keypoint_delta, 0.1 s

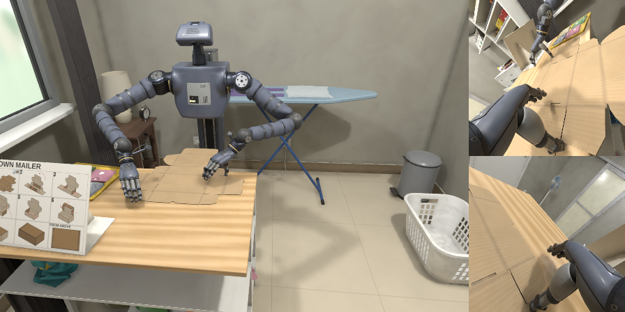R -435 719 1040, 9 97 -22, 38 -24 -89, 96, tips 14 -12 123, 21 106 124, 4 106 125, -13 107 122, -28 105 102. L -109 720 1177, -21 97 -11, 85 23 47, 96, tips 17 8 123, 21 -106 124, 4 -106 125, -13 -107 122, -28 -104 102. Base. Camera 745, -2 47 88, 100 3 0

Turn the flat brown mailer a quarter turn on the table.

R496504506502500498501499498t503500500i500499500m500500500r500500500l499500500 L504503472496500503504499490t499500500 B500500500
